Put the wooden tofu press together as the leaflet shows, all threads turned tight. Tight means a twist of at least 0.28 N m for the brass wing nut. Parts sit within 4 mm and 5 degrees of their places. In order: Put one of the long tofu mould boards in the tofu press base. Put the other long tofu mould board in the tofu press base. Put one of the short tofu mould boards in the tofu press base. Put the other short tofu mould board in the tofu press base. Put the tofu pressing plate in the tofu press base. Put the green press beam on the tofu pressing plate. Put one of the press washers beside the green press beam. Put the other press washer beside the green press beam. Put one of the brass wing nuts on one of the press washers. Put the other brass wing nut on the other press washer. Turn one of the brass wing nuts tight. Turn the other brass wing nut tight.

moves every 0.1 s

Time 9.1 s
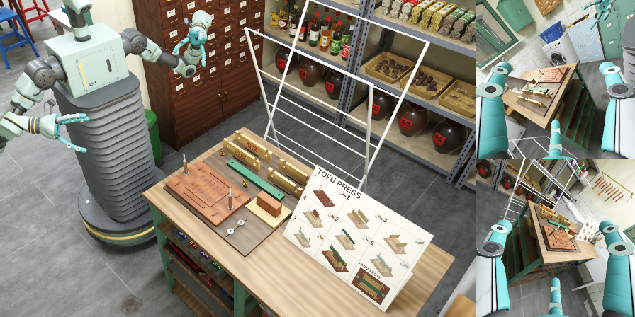C543 R357741545596522518522480404142t500418647i571541647m429541647e251774550 L450728668489518402401502512142t500582647i571459647m429459647e431783725

R499499501t500501500i499500500m501500500 L499499501t500499500i499501500m501501500
Rt500509500i492496500m508496500 L503495496501499500500t500491500i492505500m508505500
Rt500512500i490494500m510494500 L509489488503498501500t500488500i490506500m510506500
Rt500511500i491494500m509494500 L517484477506496502500t500489500i490505500m510505500
R499499500t500508499i491495499m509495499 L524482467509494503500t500492500i490505500m510505500
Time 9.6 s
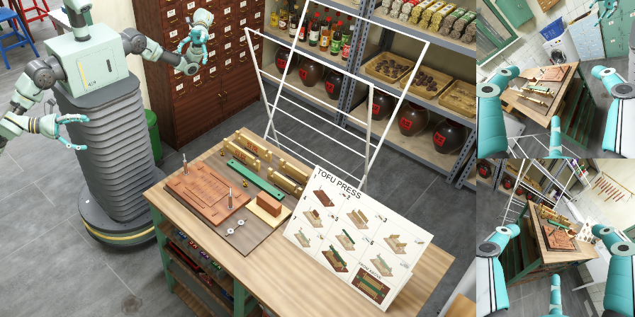C543 R357741545596522518522480404122t500431647i560534647m440534647e251774550 L454725663491522403400500509122t500569647i560465647m440465647e435779725

Rt500506500i491495500m509495500 L529485460511492504500t500494500i490505500m510505500
Rt500505500i491495500m509495500 L532488456512490505500t500495500i491506500m509506500e532462499
Rt500506500i490494500m510494500 L534493454513489505500t500495500i491506500m509506500e530461498
Rt500507500i490494500m510494500 L535498453513488505500t500493500i490506500m510506500e529459497
Rt500508500i490494500m510494500 L536504452514487504500t500492500i490506500m510506500e526458498
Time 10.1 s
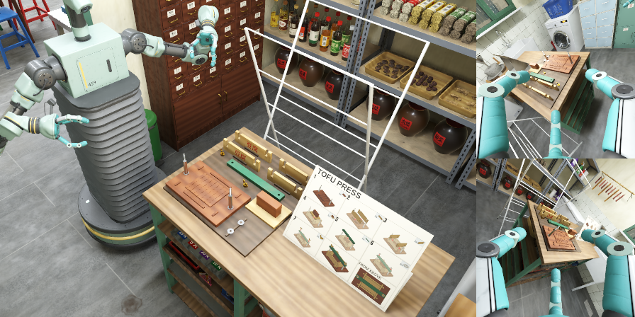C543 R357741545596522518522480404093t500441647i545526647m455526647e250774550 L468722644502539408400492495093t500559647i545474647m455474647e448763725

Rt500508500i490494500m510494500 L536508452514487504500t500491500i490506500m510506500e525457497
Rt500508500i490494500m510494500 L535512453513486504500t500492500i490506500m510506500
Rt500508500i490494500m510494500 L533515455512487504500t500492500i489506500m511506500
Rt500508500i489494500m511494500 L532519458512486504500t500492500i489506500m511506500e520465486
Rt500511500i489494500m511494500 L531521459512486504500t500489500i489506500m510506500e522476472
